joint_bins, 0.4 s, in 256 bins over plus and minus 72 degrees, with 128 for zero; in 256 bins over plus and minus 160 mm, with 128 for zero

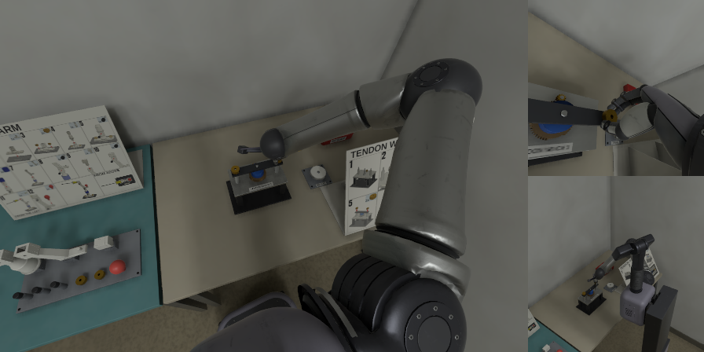R joints 120 47 30 114 53 61 -59, 493 -244 170, 0 0 -100, 75 -66 0, 17, tips 13 23 104, 19 52 105, 5 53 105, -8 36 47. Torso joints 844. Base. Head -24 57. Camera 114 -29 743, 49 -22 -84, -41 -91 0

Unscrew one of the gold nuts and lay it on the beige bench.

131 132 124 129 123 119 117 7 128 128 128 128 128 128 128 128 128 128 128 128 128 128 128 128 128 128
